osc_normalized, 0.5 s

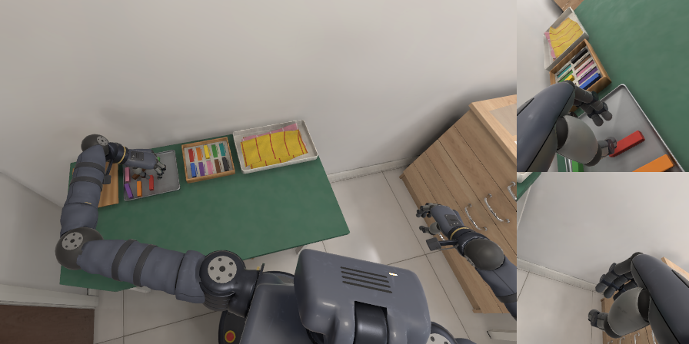R 442 -300 112, 17 4 -99, 95 25 17, 25, tips 15 27 125, 21 67 125, 4 67 125, -12 67 121, -28 69 109. L 339 612 54, 0 0 -100, -50 87 0, 22, tips 15 -28 124, 23 -65 125, 6 -66 125, -10 -40 66, -21 -39 59. Base. Camera 20 145 924, 46 11 -88, 30 -95 3

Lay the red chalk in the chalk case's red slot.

[0.000, 0.000, 0.000, 0.000, 0.000, 0.000, 0.48, 0.000, 0.000, 0.000, 0.000, 0.000, 0.000, 0.000, 0.000, 0.000, 0.000, 0.000, 0.000, 0.000, 0.000, 0.000, -0.063, 0.080, -0.187, -0.015, -0.001, -0.001, 0.54, 0.000, 0.000, 0.000, 0.000, 0.000, 0.000, 0.000, 0.000, 0.000, 0.000, 0.000, 0.000, 0.000, 0.000, 0.000, 0.000, 0.000, 0.000]
